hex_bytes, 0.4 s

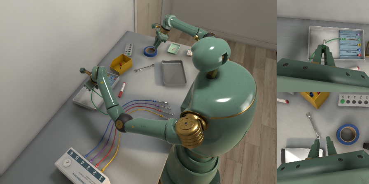R 119 895 1193, -41 91 -9, -21 0 98, 22. L -298 898 792, -44 85 30, 57 1 82, 10. Base. Camera 1054, -1 77 64, 100 1 0

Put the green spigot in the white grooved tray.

800800800800800800CCF7E371DC5780487D7F8FFF800800800
